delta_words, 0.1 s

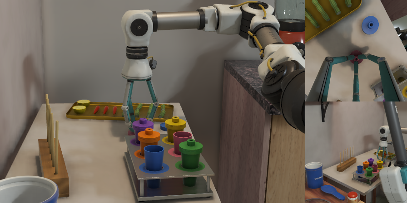R -40 474 1371, 0 100 0, 45 0 -89, 13, tips 0 -12 200, 11 7 199, -12 7 199. Camera 1301, 0 28 96, 100 -1 0

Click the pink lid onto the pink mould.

R right 1 up 10 near 2 close 13t500510496i487492494m513493495
